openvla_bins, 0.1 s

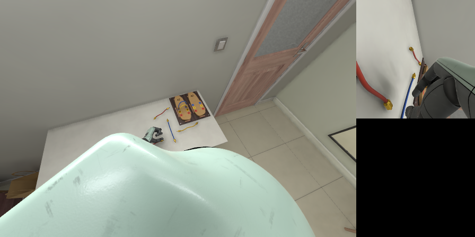R -128 131 892, 68 20 71, -19 -88 43, 11, tips 19 35 148, 21 77 150, 8 52 89, -13 49 79. Base. Head 43 60. Camera 1721, 0 -50 -87

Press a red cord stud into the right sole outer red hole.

123 133 125 127 136 120 24 128 128 128 128 128 128 128 128 128 128 128 128 128 128 128 128 128
